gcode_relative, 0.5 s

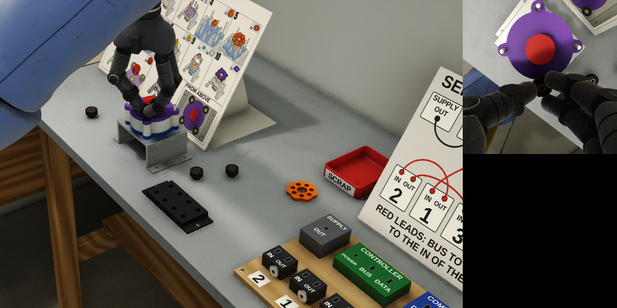R 582 -50 134, 0 0 -100, 53 -85 0, 5, tips 0 -14 175, 15 14 177, -15 12 177. Camera -158 -977 832, 60 57 -56, 71 -70 5

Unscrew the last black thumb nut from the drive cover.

G91 G1 X-1.1 Y-2.4 Z0.1 A-0.1 B0.0 C47.0 S0.0
M100 (thumb) 0.0 3.2 -1.0
M100 (index) 0.0 -2.2 -0.5
M100 (middle) 0.0 -1.7 -0.5
